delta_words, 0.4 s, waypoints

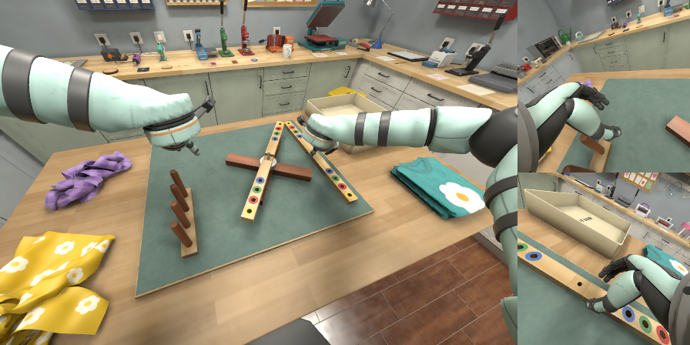R 223 400 469, -12 93 35, 94 0 33, 43, tips 13 11 105, 20 67 105, 5 68 105. L -182 291 350, 18 91 37, 90 0 -43, 43, tips 12 -12 105, 20 -67 106, 5 -67 105. Base. Head -5 37. Camera 455, 1 73 68, 100 -2 0

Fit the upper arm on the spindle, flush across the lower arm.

R down 2 away 1 tipaway 0 open 1t500500500i500500500m500500500 L left 5 up 1 open 1i500499500m500499500 B500500500 E500499
